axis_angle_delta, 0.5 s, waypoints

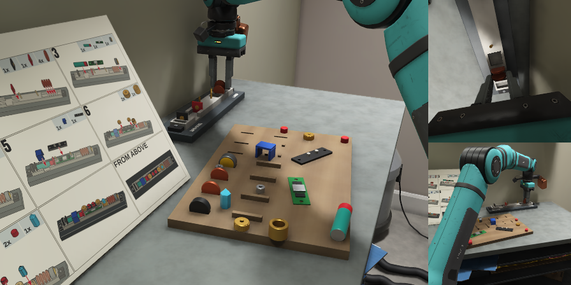R 886 -435 57, 0 0 -100, 95 30 0, 28. Camera 218 395 358, 58 -71 -40, -77 -64 1

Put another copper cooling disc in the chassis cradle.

position: 0.0 0.0 -1.2; rotation: 0.67 0.74 -0.02 0.1; gripper: 2.3
